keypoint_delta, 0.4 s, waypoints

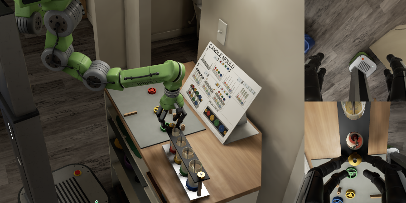R 81 1071 1242, 0 100 0, -94 0 -34, 34, tips 19 -25 147, 18 25 147, -18 25 147, -18 -25 147. L -455 951 2037, 0 100 0, 95 0 -33, 126, tips 18 74 147, 18 -74 147, -18 -74 147, -18 74 147. Base. Camera 1200, 0 61 79, 100 0 0

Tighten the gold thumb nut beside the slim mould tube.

R492500495484499519518499482t500500500i500500500m500500500r500501500 L500500500 B500500500
